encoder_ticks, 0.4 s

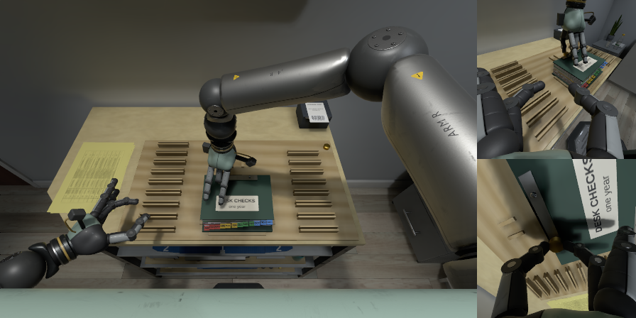R joints 94 0 -115 85 -65 6 13, 495 46 111, 0 1 -100, -95 31 0, 19, tips 0 -20 144, 23 95 136, 0 17 146, -23 97 134. L joints 11 95 -87 129 37 19 136, 348 263 172, 66 -69 -30, -72 -69 0, 38, tips 0 29 144, 23 -101 130, 0 -27 147, -23 -102 129. Torso joints 827. Base. Head 0 55. Camera 127 3 723, 57 0 -82, 0 -100 0
3120,2051,742,3016,1308,2116,2197,19,0,-20,144,23,95,136,0,17,146,-23,97,134,2174,3135,1061,3514,2471,2264,3593,38,0,29,144,23,-101,130,0,-27,147,-23,-102,129,827,0,0,2048,2048,2673

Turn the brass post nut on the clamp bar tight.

3066,2067,820,2992,1231,2067,2781,4,0,-2,138,23,90,140,0,-6,136,-23,90,139,2173,3135,1061,3514,2471,2265,3593,38,0,29,144,23,-103,129,0,-27,147,-23,-102,130,827,0,0,2048,2049,2673
